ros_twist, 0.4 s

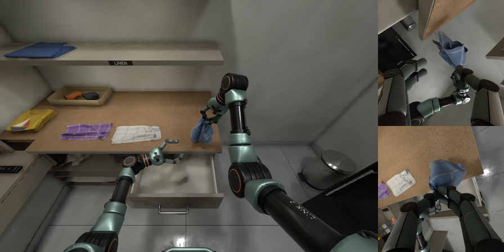R 644 -86 1019, 21 31 -93, -34 -87 -37, 0, tips 0 -9 145, 12 2 147, -12 2 146. L 569 55 885, 43 -90 -2, 71 32 63, 55, tips 0 37 145, 12 -35 147, -12 -36 147. Base. Head 0 45. Camera 136 0 1490, 70 0 -71, 0 -100 0

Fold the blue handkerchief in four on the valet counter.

right_twist: {linear: {x: -0.007, y: 0.004, z: 0.000}, angular: {x: 0.12, y: 0.10, z: -0.41}}
right_gripper: {position: 0.000}
right_thumb: {thumb_x: 0.000, thumb_y: 0.000, thumb_z: 0.000}
right_index: {index_x: 0.000, index_y: 0.000, index_z: 0.000}
right_middle: {middle_x: 0.000, middle_y: 0.000, middle_z: 0.000}
left_twist: {linear: {x: 0.001, y: 0.001, z: -0.005}, angular: {x: -0.30, y: 0.59, z: 0.00}}
left_gripper: {position: 0.056}
left_thumb: {thumb_x: 0.000, thumb_y: 0.000, thumb_z: 0.000}
left_index: {index_x: 0.000, index_y: 0.000, index_z: 0.000}
left_middle: {middle_x: 0.000, middle_y: 0.000, middle_z: 0.000}
cmd_vel: {linear: {x: 0.000, y: 0.000}, angular: {z: 0.000}}
head: {pan: 0.00, tilt: 0.00}
